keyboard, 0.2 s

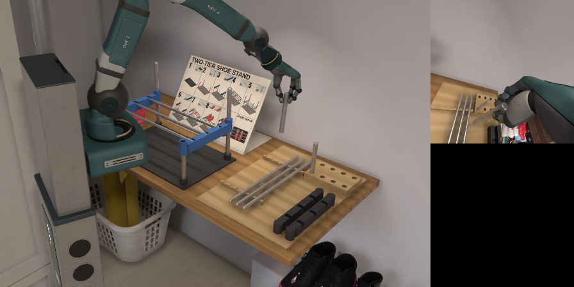R 234 610 1418, 2 100 1, 96 -2 27, 6, tips 15 37 124, 24 58 125, 6 57 125. Base. Camera 929, 1 48 88, 100 -2 0

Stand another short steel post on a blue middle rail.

> a47 r4 w2 q2 x6
